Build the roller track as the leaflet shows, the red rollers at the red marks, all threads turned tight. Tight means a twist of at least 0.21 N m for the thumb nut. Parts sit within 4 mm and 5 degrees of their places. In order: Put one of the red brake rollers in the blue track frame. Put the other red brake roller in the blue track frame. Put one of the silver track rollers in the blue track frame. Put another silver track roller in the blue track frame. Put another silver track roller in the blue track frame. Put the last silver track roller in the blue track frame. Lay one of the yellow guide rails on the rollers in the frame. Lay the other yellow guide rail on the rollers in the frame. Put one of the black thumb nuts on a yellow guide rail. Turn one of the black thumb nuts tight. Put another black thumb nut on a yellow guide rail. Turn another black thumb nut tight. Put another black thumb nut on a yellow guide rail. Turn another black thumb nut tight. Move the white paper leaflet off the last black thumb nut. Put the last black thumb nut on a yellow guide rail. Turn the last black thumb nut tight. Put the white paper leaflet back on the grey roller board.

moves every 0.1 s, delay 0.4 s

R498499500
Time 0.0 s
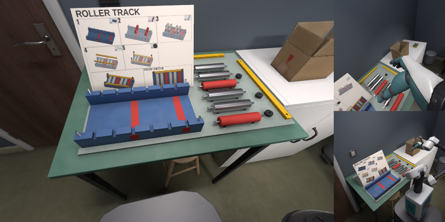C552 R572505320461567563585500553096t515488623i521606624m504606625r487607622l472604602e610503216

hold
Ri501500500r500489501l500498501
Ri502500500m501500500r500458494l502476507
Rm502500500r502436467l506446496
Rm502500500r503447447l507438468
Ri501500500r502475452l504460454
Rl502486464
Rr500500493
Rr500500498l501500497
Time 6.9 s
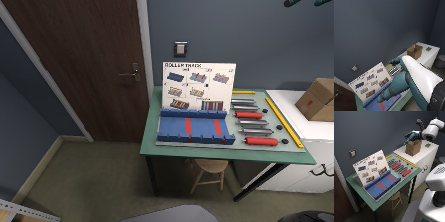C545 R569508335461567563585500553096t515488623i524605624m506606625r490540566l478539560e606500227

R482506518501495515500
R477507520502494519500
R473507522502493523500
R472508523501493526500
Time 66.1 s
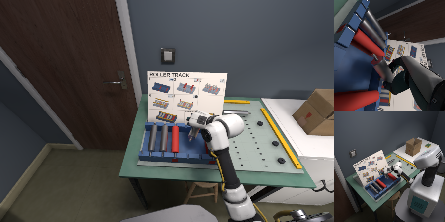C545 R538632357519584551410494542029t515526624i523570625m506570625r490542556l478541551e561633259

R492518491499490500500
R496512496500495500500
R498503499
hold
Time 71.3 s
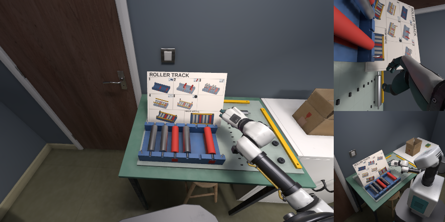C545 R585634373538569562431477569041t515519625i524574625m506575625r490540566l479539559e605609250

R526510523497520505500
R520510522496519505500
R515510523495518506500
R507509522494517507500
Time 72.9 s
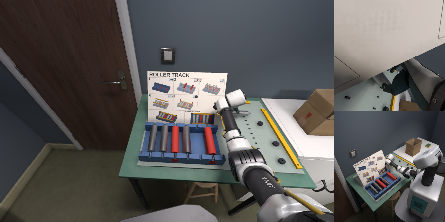C545 R607646402553585501506495600041t515519625i524574625m506575625r490540566l479539559e566610300

hold
R500497498
R501497497
hold
hold
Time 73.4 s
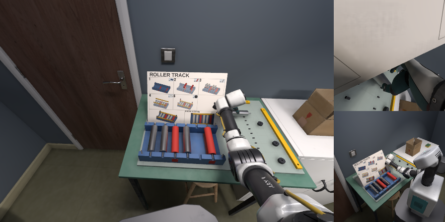C545 R607646403553585501506495600041t515519625i524574625m506575625r490540566l479539559e566610300

hold
R499503499t500498500i500503500m500502500
R499508499
R499511499
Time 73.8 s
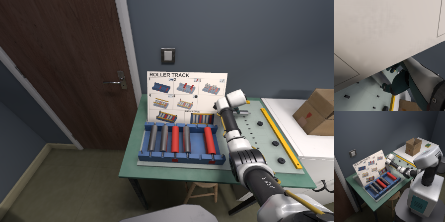C545 R608646402553585501506495600041t515519625i524574625m506575625r490540566l479539559e566611300

R499511499
R499511498
R499510498
R499505499
R499500499
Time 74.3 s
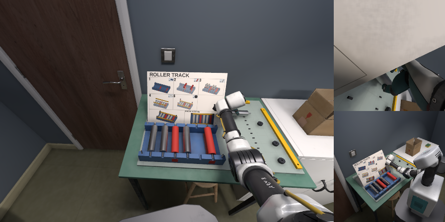C545 R608650402553585501506495600045t515517625i524577625m506577625r490540566l479539559e565611300

hold
hold
hold
Rt500512500i500488500m500489500
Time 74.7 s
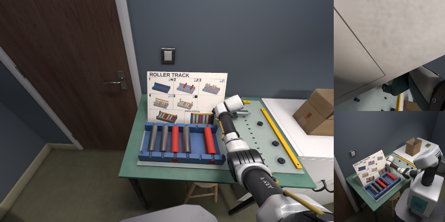C545 R608654402553585501506495600045t515517625i524577625m506577625r490540566l479539559e565611300

hold
Rt500508500i500489500m500489500
Rt501509498i499498499m500498499l500500499
Rt503523492i498493497m500493496r500500497l500500498
Rt504535486i498488495m500489494l501500497
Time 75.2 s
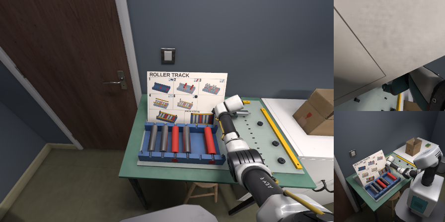C545 R607654402553585501506495600035t515522625i524572626m506572625r490540566l479539559e565611300

R499492499t504533487i498485495m500486494r500500497
R499481499r500500497l501501497
R502474496499499499500i498483495m499484494r500500497
R505472488497496497500t503530488l500501498
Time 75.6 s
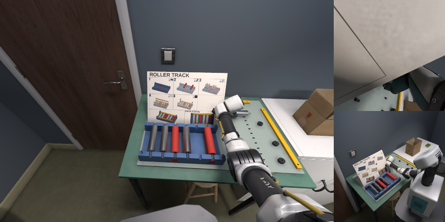C545 R608654402553585501506495600030t515525624i524570625m506570625r490540564l478539558e565611300

R507479478495492494500r500500497l500500498
R508487470494488491500
R505492467495485490500r500501497l500501498
R498491467496484490500
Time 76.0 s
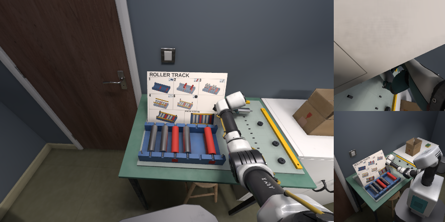C545 R608648401554584501505496600029t516527624i524570625m507571625r490540561l479540555e566611299

R488487469498483492500
R479484471500482494500t502530488r499501499l500501499
R471482473501481496500
R465483475502481499500
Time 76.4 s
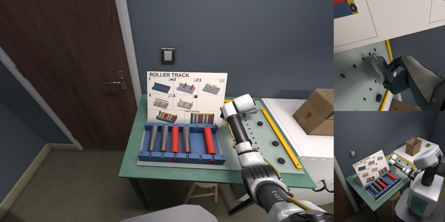C545 R611643390563577506487503599029t516527624i524570625m506571625r490541558l479541553e574616288

R461484477502480501500r500501499l500500499
R458485479501480503500
R457487481500481504500
R456489481499481505500
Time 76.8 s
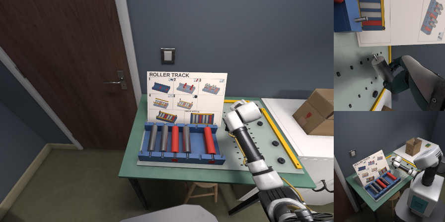C545 R604638381566572520465506594029t515527624i524570625m506571625r490542557l478542552e584620273

R457491481498481506500
R459493481497481506500
R460496481497481505500
R462498481496481504500
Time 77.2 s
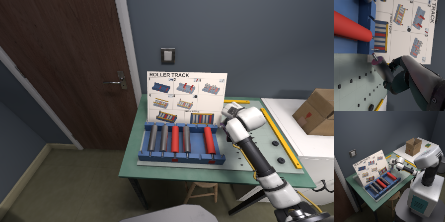C545 R585632372554573541438503578029t515527624i524570625m506571625r490543556l478542551e591619262

R463499481496481504500
R464500480496480504500
R466503480496480504500
R468504480496481504500
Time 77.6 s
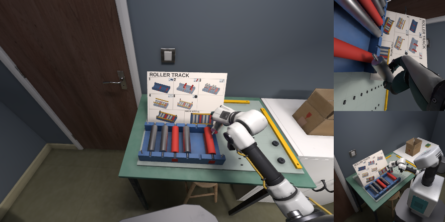C545 R568630364537578550419501559029t515527624i524570625m506571625r490543556l478542551e596617258

R469506480497481504500
R471509480497481504500
R476514483498483504500
R483520489498488503500
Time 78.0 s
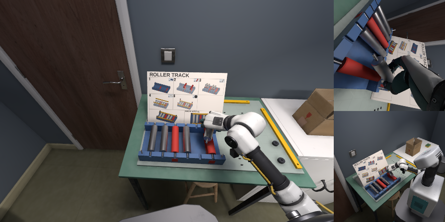C545 R555631357521582554407500537029t515527624i524570625m506571625r490543556l478542551e598615256

R491519495499494501500
hold
R498501500
hold
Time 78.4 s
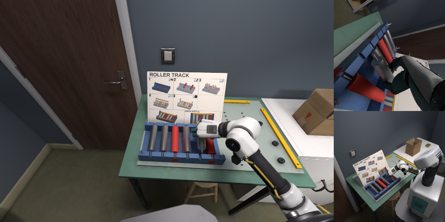C545 R542637348501584554401495510029t515527624i524570625m506571625r490543556l478542551e598615254

Rt501530489
hold
hold
R498499500
